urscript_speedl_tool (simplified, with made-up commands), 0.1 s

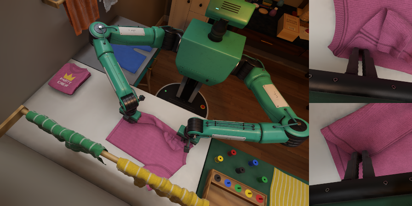R -60 865 367, 0 100 -1, 86 -1 -50, 8. L 245 866 256, 1 100 0, -86 0 51, 8. Base. Camera 1664, 8 87 49, 100 -9 0

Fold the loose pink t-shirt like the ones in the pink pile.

right: speedl(in_tool([0.007, -0.030, 0.010, 0.00, 0.00, 0.00]), a=5)
right: rq_move(234)
left: speedl(in_tool([0.001, 0.000, 0.012, 0.00, 0.00, 0.00]), a=5)
left: rq_move(234)
set_base([0.000, 0.000, 0.00])
